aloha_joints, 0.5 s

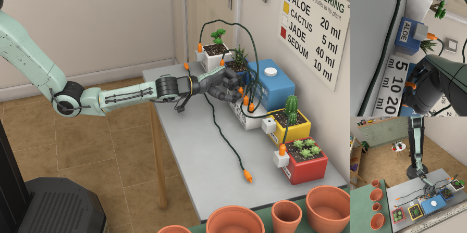R joints 1 25 80 44 -28 -111, 874 45 72, 91 -28 -30, 36 90 24, 0, tips 20 43 128, 25 70 130, 8 54 75, -14 51 67. Torso joints 532. Camera 791 -1160 907, -10 79 -61, 99 9 -5
[0.013, 0.440, 1.396, 0.772, -0.494, -1.931, 0.00, 0.020, 0.043, 0.128, 0.025, 0.070, 0.130, 0.008, 0.054, 0.075, -0.014, 0.051, 0.067, 0.532]

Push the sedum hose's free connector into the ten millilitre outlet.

[0.016, 0.439, 1.372, 0.794, -0.487, -1.959, 0.00, 0.024, 0.060, 0.119, 0.028, 0.053, 0.121, 0.008, 0.054, 0.075, -0.014, 0.051, 0.068, 0.531]
